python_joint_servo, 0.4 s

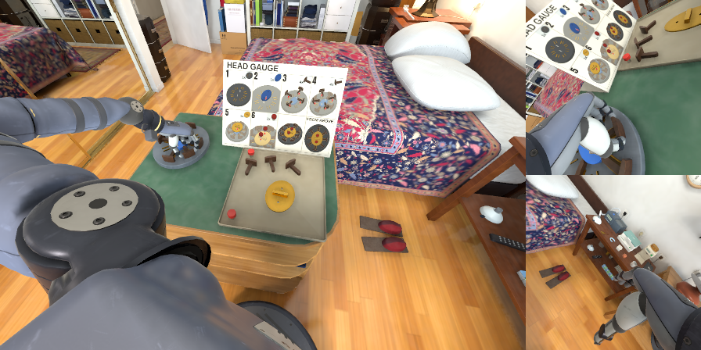R joints 113 43 -93 108 -107 103 -83, 539 -212 294, -1 0 -100, 80 -60 0, 96, tips 15 -12 123, 21 106 124, 4 106 125, -13 107 122, -28 104 102. L joints 69 109 -97 94 128 -35 -54, 347 598 43, 0 0 -100, -96 27 0, 24, tips 16 -19 124, 15 -72 126, 7 -45 63, -10 -43 56, -22 -42 51. Torso joints 597. Base. Camera 109 49 553, 49 41 -77, 64 -77 0
right.servo_j([1.977, 0.743, -1.629, 1.885, -1.860, 1.802, -1.457])
right.gripper.move(0.096)
right.move_thumb(0.015, -0.012, 0.123)
right.move_index(0.021, 0.106, 0.124)
right.move_middle(0.004, 0.106, 0.125)
right.move_ring(-0.013, 0.107, 0.122)
right.move_little(-0.028, 0.104, 0.102)
left.servo_j([1.209, 1.895, -1.684, 1.645, 2.229, -0.615, -0.934])
left.gripper.move(0.024)
left.move_thumb(0.016, -0.019, 0.124)
left.move_index(0.015, -0.072, 0.126)
left.move_middle(0.007, -0.045, 0.063)
left.move_ring(-0.010, -0.043, 0.056)
left.move_little(-0.022, -0.042, 0.051)
torso.move(0.597)
base.move(0.000, 0.000, 0.000)

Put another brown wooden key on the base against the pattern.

left.servo_j([1.214, 1.898, -1.680, 1.643, 2.234, -0.627, -0.941])
left.gripper.move(0.031)
left.move_thumb(0.016, -0.014, 0.124)
left.move_index(0.015, -0.078, 0.126)
left.move_middle(0.007, -0.045, 0.064)
left.move_little(-0.021, -0.041, 0.052)
